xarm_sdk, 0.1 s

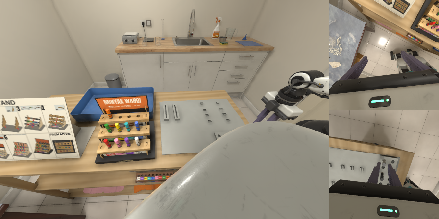R 114 -641 102, 0 0 -100, -84 55 0, 28. L 380 330 324, 0 0 -100, 0 -100 0, 128. Base. Head -37 45. Camera 135 -49 556, 56 -43 -71, -60 -80 0
right.set_servo_cartesian([114.3, -640.8, 101.5, -179.9, 0.1, -123.2])
right.set_gripper_position(184)
left.set_servo_cartesian([380.0, 330.1, 324.1, 180.0, 0.0, 0.1])
left.set_gripper_position(850)
base.move(0.0, 0.0, 0.0)
head.move(-37.1, 45.0)

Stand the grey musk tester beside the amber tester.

right.set_servo_cartesian([114.3, -640.8, 95.5, -179.9, 0.1, -123.2])
base.move(-0.2, -0.1, 0.0)
